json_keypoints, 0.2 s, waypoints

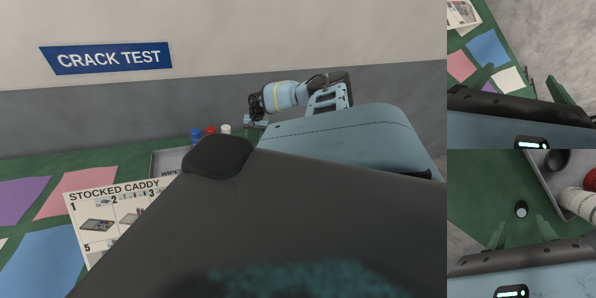R 230 -749 122, 1 0 -100, 96 28 0, 59. L 525 273 463, 0 0 -100, 0 100 0, 110. Base. Head -63 41. Camera 56 -75 646, 34 -67 -66, -89 -45 0
{"right": {"points": [229.5, -748.9, 241.5, 192.1, -760.2, 121.4, 268.1, -738.4, 121.7]}, "left": {"points": [525.4, 272.9, 583.3, 525.1, 338.2, 463.5, 525.1, 208.2, 463.1]}, "base": [0.0, 0.0, 0.000], "head": [-1.099, 0.722]}

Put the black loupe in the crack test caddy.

{"right": {"points": [228.5, -749.2, 238.5, 191.2, -760.6, 118.3, 267.2, -738.9, 118.7]}, "left": {"points": [525.2, 273.1, 583.4, 524.9, 338.4, 463.6, 524.9, 208.4, 463.2]}, "head": [-1.097, 0.723]}
